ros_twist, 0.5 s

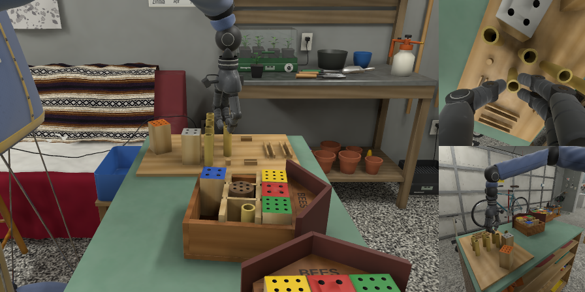R 759 108 951, 0 0 -100, -39 92 0, 19, tips 0 -21 177, 15 19 178, -15 21 178. Base. Camera 719 -958 1319, 1 92 -38, 100 -1 0

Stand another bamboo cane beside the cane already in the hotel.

twist: {linear: {x: 0.000, y: -0.002, z: 0.035}, angular: {x: 0.00, y: 0.00, z: 0.00}}
gripper: {position: 0.000}
thumb: {thumb_x: 0.000, thumb_y: 0.032, thumb_z: -0.015}
index: {index_x: 0.000, index_y: -0.026, index_z: -0.008}
middle: {middle_x: 0.000, middle_y: -0.027, middle_z: -0.010}
cmd_vel: {linear: {x: 0.000, y: 0.000}, angular: {z: 0.000}}
